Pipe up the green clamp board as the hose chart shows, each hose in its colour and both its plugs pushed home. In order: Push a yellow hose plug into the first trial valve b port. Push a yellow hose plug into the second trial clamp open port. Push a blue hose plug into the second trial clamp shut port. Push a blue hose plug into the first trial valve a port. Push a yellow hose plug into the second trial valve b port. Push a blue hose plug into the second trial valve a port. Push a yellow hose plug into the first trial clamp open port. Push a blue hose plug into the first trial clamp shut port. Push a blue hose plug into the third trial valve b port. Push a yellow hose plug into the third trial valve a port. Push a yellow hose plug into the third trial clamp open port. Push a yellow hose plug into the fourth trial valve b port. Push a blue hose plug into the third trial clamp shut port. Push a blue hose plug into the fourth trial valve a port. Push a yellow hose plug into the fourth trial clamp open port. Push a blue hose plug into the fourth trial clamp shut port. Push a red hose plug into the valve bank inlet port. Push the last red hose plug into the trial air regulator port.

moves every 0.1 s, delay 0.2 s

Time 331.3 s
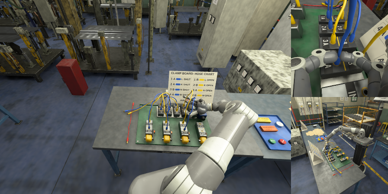C545 R582705415413541528527492596002t500484657i530602673m500510659r470604672e603615329 E487545

Rm500473481r500497501
R500506500t500512493i500505497m500481487r500504498
R501502500t500499499i500516490m500499497r500516490
R506498499t500491501i500521486m500513501
R513494497t500489501i500518487m500515501r500516489
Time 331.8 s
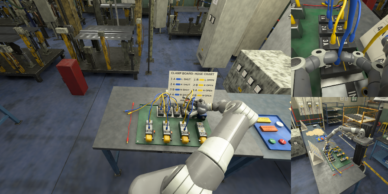C545 R582704415413541528527492596003t500484657i530601674m500510659r470602673e603614329 E487545

R522485495t500489501i500512491m500515502r500513490
R527476494t500495501i500507494m500506501
R530468494500501499500t500499500i500504497
R531462495500502498500m500499500
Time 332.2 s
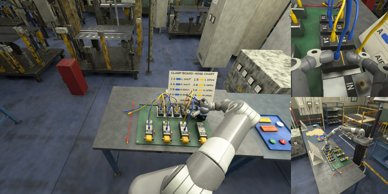C545 R589700413413541528527492596028t500473658i530622659m500525660r470622660e605613326 E487545

R530458496499502498500t500501500r500501499
R528456497499503498500
R525454499499504498500
R521453500499505497500
